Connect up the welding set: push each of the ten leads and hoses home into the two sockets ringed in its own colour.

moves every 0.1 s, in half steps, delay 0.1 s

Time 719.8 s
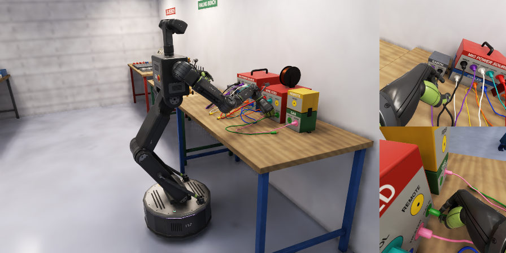C520 R634651692545584531532517407000t510538624i516557627m506544570r490541562l479540556e551616648 L541612822562562451438500421019t515477624i515430626m506457574r490460566l479461560e435624806

Rm500500501
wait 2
R511494506
R506492502
R509492504
R515492506
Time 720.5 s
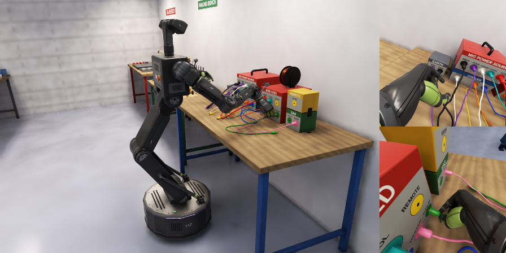C520 R634651692545583532533518407000t510538624i516557626m506544571r490541563l478540557e552615647 L541612822562562451438500421019t515477624i515430626m506457574r490460566l479461560e435624806

R522490511
R525490516
R524492515
R516496512
hold
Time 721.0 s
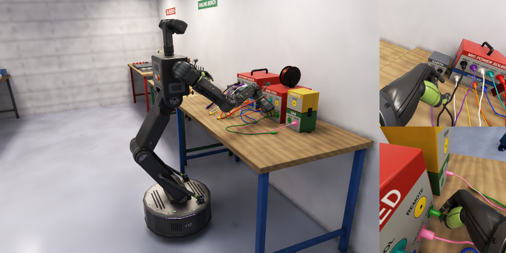C520 R636650692545584531532517407000t509538624i516558627m506544571r490541563l478540557e553614649 L541612821562562451438500421019t515477624i515430626m506457574r490460566l479461560e435624806

hold
R510496507
R505496504
R502496501
R498496499
R498494499t506502499i501495498m500500501r500500501l501500501
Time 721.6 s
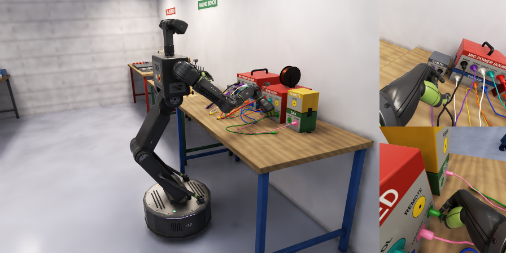C520 R635650692546583532533518407000t510538624i516557627m506544571r490541563l478540557e552615647 L542613822562562451438500421019t515477624i515430626m506457574r490460566l479461560e435624806

R500494500t505493500i500505499m500500502r500500502l500500502
Rt504487500i499513499m500500502
Rt503486500i499513499m500500502r500500502
Ri499510500l500500501
Rt500497500i500504500m500500501
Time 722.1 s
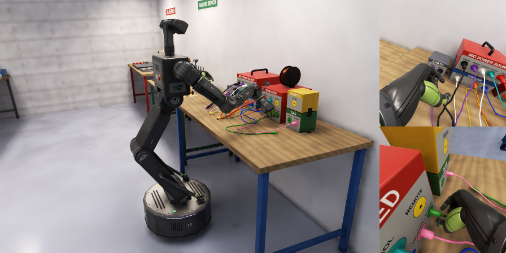C520 R636650693546583532533518407017t515525624i515569625m506544574r490541565l478540559e552615647 L542613822562562451438500421019t515477624i515430626m506457574r490460566l479461560e435624806

Rl501499501
R495498496
R488488493i500499500
R477476488
R456454482
